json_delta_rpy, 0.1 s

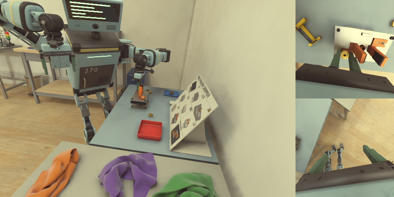R 407 -288 293, 0 0 -100, 0 -100 0, 110. L 403 182 102, 0 0 -100, 65 -76 0, 25. Base. Camera 1234 -396 531, -70 56 -45, 60 80 7

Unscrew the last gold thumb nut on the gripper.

{"left": {"rotation": {"roll": 0.0, "pitch": 0.0, "yaw": 0.9}, "grip": 0.16}}
